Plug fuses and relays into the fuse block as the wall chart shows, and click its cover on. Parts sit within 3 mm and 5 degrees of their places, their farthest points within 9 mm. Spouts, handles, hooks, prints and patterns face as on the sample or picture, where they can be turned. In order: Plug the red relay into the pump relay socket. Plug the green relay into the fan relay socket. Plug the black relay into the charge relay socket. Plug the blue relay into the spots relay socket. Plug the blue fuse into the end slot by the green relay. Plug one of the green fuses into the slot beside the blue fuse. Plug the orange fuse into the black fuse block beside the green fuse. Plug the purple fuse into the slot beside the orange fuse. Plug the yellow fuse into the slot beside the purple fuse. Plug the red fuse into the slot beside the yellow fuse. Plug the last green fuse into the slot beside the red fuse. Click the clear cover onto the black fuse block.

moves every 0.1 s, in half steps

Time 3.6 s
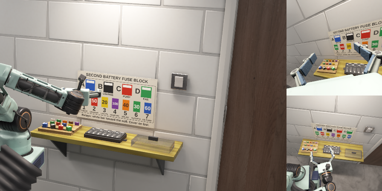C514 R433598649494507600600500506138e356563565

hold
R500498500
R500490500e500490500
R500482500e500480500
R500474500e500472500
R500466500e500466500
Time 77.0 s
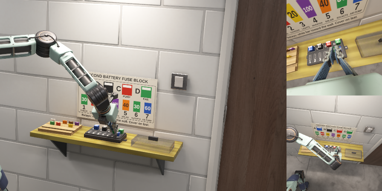C514 R471643660522572566595500469005e393551660

R500508500
R500512498
R500520500
R500528500
R500532500
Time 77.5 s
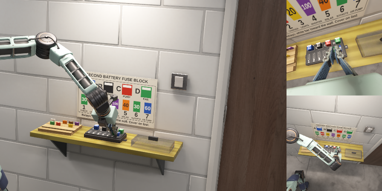C514 R471645660522571567595500469005e394552660

R500536500
R500538500
R500544500
hold
R500532502
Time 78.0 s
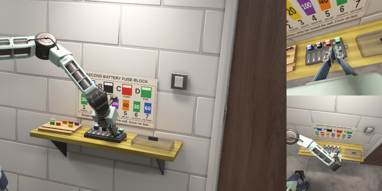C514 R471645660522570568595500469005e394553659

R500516502
R500504502
R500496502
R500494500
hold
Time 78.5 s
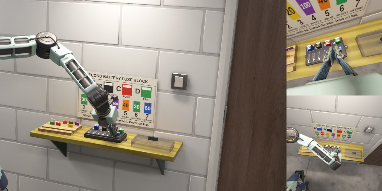C514 R471645660522572566595500469005e394552660

hold
R500500500
hold
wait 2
R498500500500500500510
R498500500500500500505
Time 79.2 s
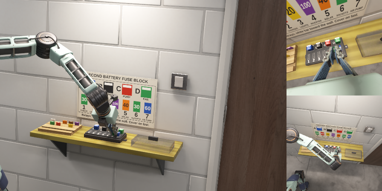C514 R471645660522572566595500469006e394552660

hold
hold
R500494500
R500478500
R500464500500502500510
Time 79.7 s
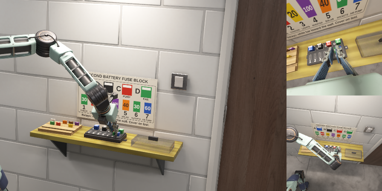C514 R471642660522572566595500469011e393550660

R494458503500504500500
R485462512500510500500
R472478521500520500500
R459492528500528500500
R448498535500532500500
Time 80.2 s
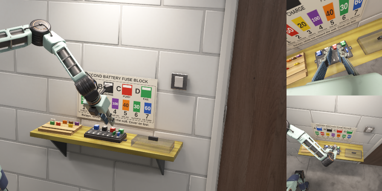C514 R463635665534571561588500452021e385540670

R446500536500536500500
R446500536500536500500
R444500536500536500500e415466559
R444502536500536500500e409472557
R444502536500536502500
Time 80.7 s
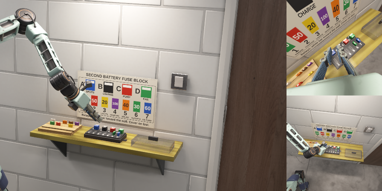C514 R448635675553571546566499425021e363530686

R444500536500536502500
R444500536500538500500
R446502536498536500500
R444500536498536500500
R444500534500538500500
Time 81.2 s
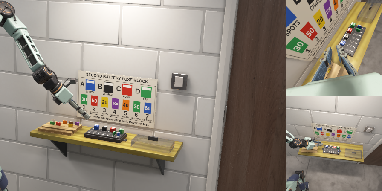C514 R434635684565571527539499408021e335523696

R444500536500536500500
R444502536500536500500
R442500536500538500500
R444500534498538500500
R444502534498538500500
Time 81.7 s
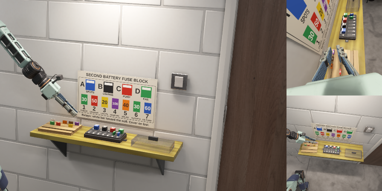C514 R417635695571571501501499400021e307523698

R442502534500536500500
R444506532500534500500
R455514525500530500500
R470524517500522500500
R483532510
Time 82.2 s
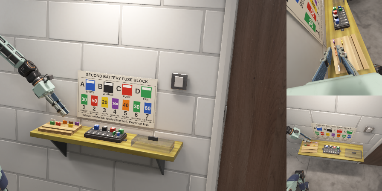C514 R405639703569570482475500403021e293531699

R494530503500504500500
R498518500
hold
hold
R502510498
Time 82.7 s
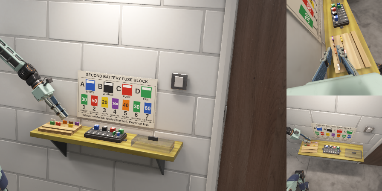C514 R405642703569570482474500403021e292535700

R502520498
R500524500
R500520500
R500512498
hold
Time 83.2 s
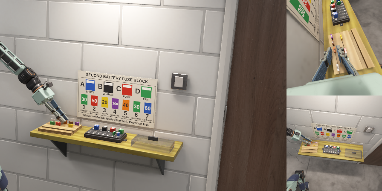C514 R405647703569570482474500403021e293539701

hold
R500500500500500502479
hold
hold
hold
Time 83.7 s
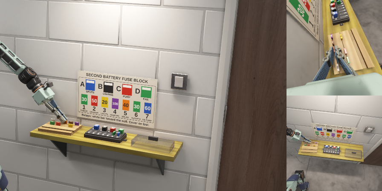C514 R405647702568571482474500403006e294538701

hold
hold
hold
hold
R500486500
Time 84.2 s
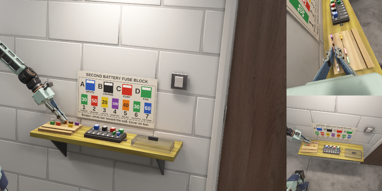C514 R405647702568571482474500403005e294538701

R500470502
R500448500
R506434499500496498500
R526444487498484498500
R543466474498470500500
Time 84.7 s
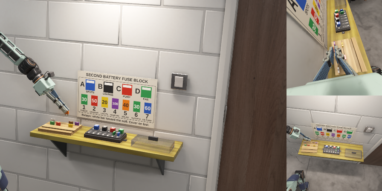C514 R408633701570571487483499402005e294527697

R554486466500464500500
R554496466500462500500
R554500466500462500500e579476498
R554500466500462500500
R554498466500462500500
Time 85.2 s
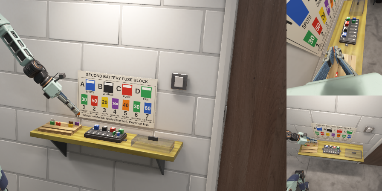C514 R423632691570571512518499402005e313519696

R554500466500460500500
R554500466502462500500
R554500466502462500500
R554500467500462500500
R556500466500460500500
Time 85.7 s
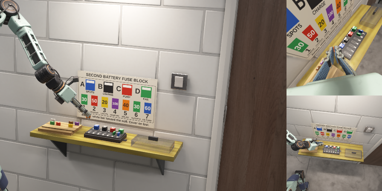C514 R436633682562571534549499413005e341520692

R554498464500460502500
R552498463500462502500
R552500465500462500500
R554500466500462500500
R554500464500462500500
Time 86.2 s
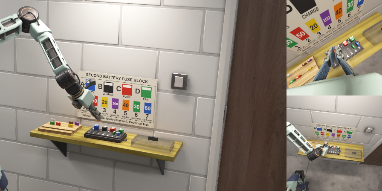C514 R452632671542572555580499440005e369527681

R552500465502462500500
R548500467502466500500
R544502468500468498500
R533508475500476498500
R524518482500484500500
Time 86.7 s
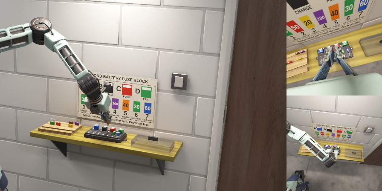C514 R464634663524572565594500465005e387538666

R515526492500490500500
R506532497
R502532500
R500528500
R500516500
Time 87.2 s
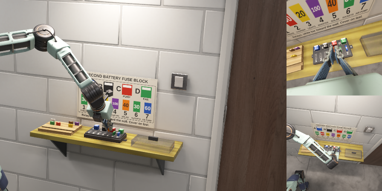C514 R465642662522572566595500469005e391544662

hold
R500500500
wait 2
R500502500
R500504500
R500506500
R500506498
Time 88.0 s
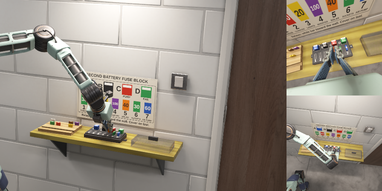C514 R465643662522572566595500468005e391545662

R500508498
R500508500
R498512500
R498516500
R498526500
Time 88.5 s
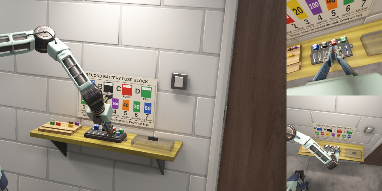C514 R465644662523571567595500468005e392546662

R498534500
R498538500
R500538500
R500542502
hold
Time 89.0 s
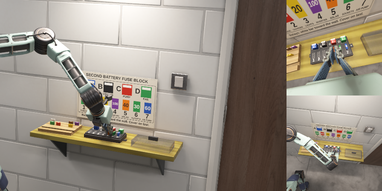C514 R465645662523570567595499469005e392548661

R498530502
R498516502
R500504502
R500496500
R500494500
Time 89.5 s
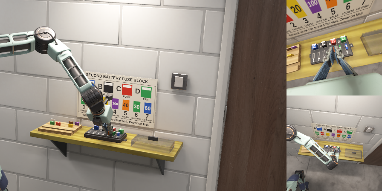C514 R465645662522572566595500468005e392547662

hold
hold
R500500500
hold
hold
hold
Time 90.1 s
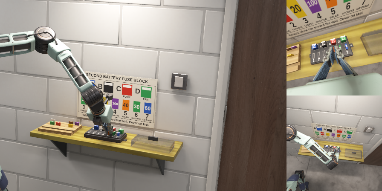C514 R465645662522572566595500468005e392547662

R500500500500500500510
R500500500500500500505
hold
hold
hold
R498500500
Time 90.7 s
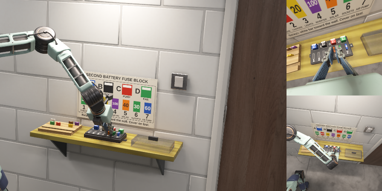C514 R465645662522572566595500468011e392547662

R498494500
R500478500
R500464500500500500504
R496456504500504500500
R491462509500510500500
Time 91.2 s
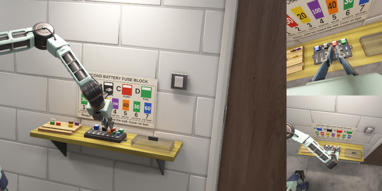C514 R465638662523572566594500467015e390541663

R480478518500520500500
R471492525500528500500
R465498530500532500500
R464500532500536500500
R462502532500538500500
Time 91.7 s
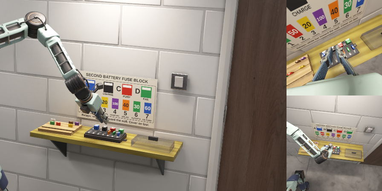C514 R457635669540571557582500443015e377531675

R463502530500536500500
R463500530500536500500
R463500530500536500500e421478546
R460500532498536500500
R463500530498536500500
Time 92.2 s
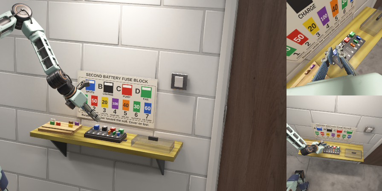C514 R447635678558571540558499419015e356524687

R463500530500538500500
R465500530500538500500
R463502530500536500500
R460502532500536500500
R460500532500536500500
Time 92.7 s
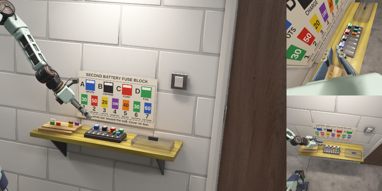C514 R436635686568571518526500403015e333521695

R462500532500536500500
R463500528498538500500
R461500530498538500500
R461502530500536500500
R465506526500534500500
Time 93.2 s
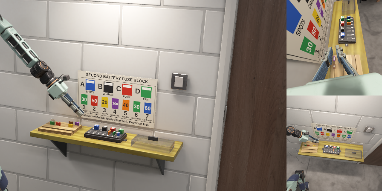C514 R427635694570571496494500400015e313525699

R470514521498528500500
R478524516500522498500
R489532509500512500500
R496530504
R500516500500500500500
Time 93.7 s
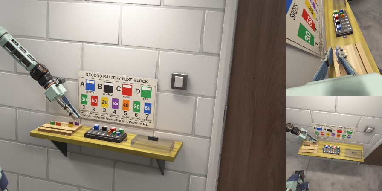C514 R421642699568571481474499403015e307534702

hold
R500500500
hold
R500504498
R500512498
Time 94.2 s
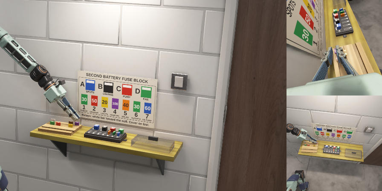C514 R420643698568571482474499403015e307535702

R500522498
R500524500
R500520500
R500510500
hold
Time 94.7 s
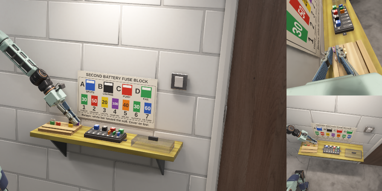C514 R421647698568570481474499403015e308539704

R500500502502500500485
hold
R500500500500500500500
hold
hold
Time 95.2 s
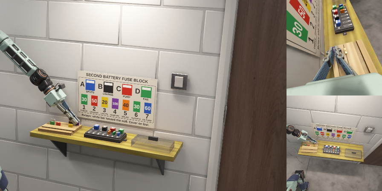C514 R420647698568571482474500403005e308539704

hold
hold
hold
R500486500
R500470500
R500448500
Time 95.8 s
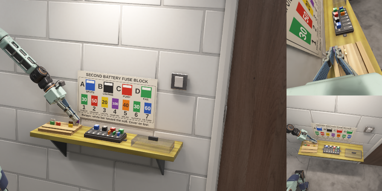C514 R421643698568571482475500403005e307536703

R504434496500496500500
R515444488500484500500
R529468477500472500500
R535486472500464500500
R537496470500462500500
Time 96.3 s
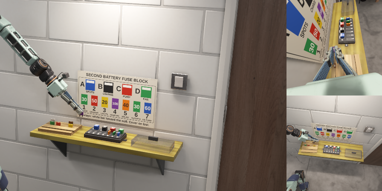C514 R427633693570571498497500400005e313522698

R535500470500460500500e566478489
R535500472500462500500e574480486
R535498472500462500500e580484482
R535500470500462500500e585490479
R535500470500462500500e587496477
